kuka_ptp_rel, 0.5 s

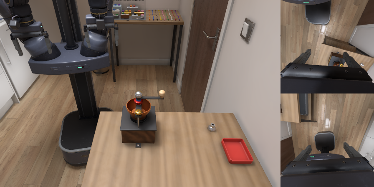R joints -4 17 32 106 -26 74 47, 369 -91 1128, 0 0 -100, 0 -100 0, 110. L joints -12 8 2 101 -20 76 19, 397 203 1154, 0 0 -100, 0 100 0, 110. Torso joints 584. Base. Camera 1230 209 1500, -78 15 -61, 19 98 0

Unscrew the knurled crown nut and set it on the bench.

R: PTP_REL {A1 0.06, A2 0.05, A3 -0.03, A4 -0.05, A5 -0.01, A6 -0.01, A7 -0.09}
L: PTP_REL {A1 -0.02, A2 0.12, A3 0.01, A4 -0.09, A5 -0.01, A6 0.02, A7 0.04}
SET_base({forward -21.7, left 86.7, turn_left -10.69})
